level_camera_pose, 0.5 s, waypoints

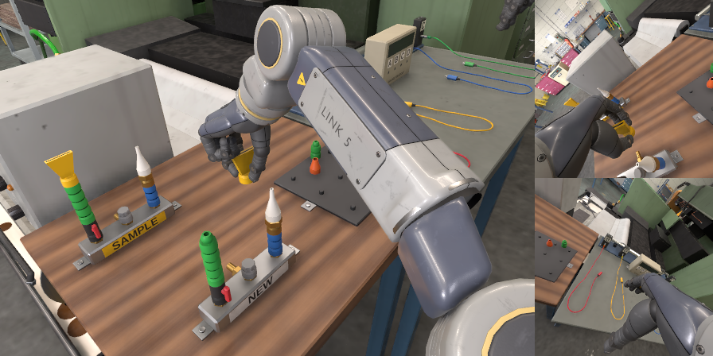R 469 209 689, 0 100 0, -56 0 83, 96, tips 15 -12 123, 21 106 124, 4 106 125, -13 107 122, -28 104 102. L -50 317 450, 0 100 1, 73 1 -68, 14, tips 15 -30 124, 25 -59 125, 6 -60 125, -10 -42 56, -22 -42 51. Base. Camera 1369, -3 60 80, 100 5 0
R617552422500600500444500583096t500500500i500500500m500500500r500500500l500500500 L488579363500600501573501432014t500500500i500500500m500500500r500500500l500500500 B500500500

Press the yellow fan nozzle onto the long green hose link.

L479570337499600501577501436000t503483495i497509497m500508496r500499499
